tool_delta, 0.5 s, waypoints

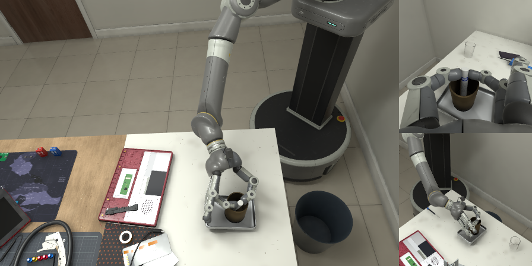R 33 812 334, 31 29 -90, -93 -9 -35, 11, tips 0 -20 158, 30 110 169, 0 15 160, -30 100 174. Camera 927, -8 80 60, 99 11 0

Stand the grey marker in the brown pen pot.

R500500500500500500512t500493500i500502499m500508500r500503498
